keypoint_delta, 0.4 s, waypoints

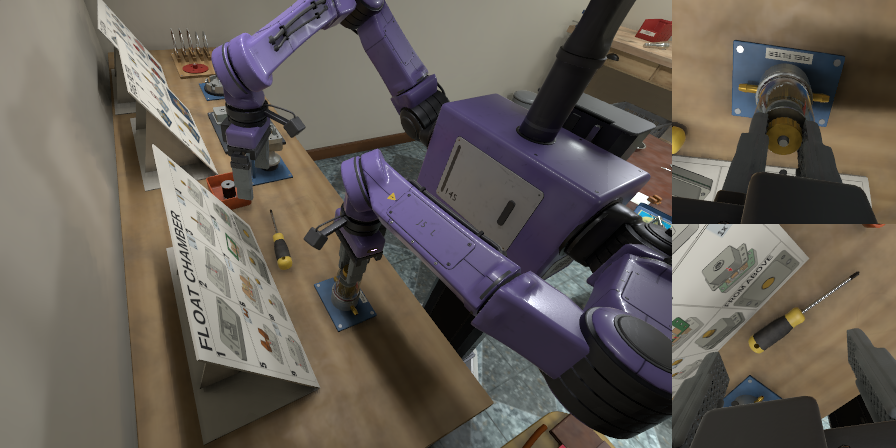R -125 406 531, 0 100 0, 14 0 99, 93. L 74 495 386, 0 100 0, 41 0 -91, 26. Base. Camera 603, 7 70 71, 100 -9 0

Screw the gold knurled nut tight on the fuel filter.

R500500500 L500500500508500484492500517 B500500500
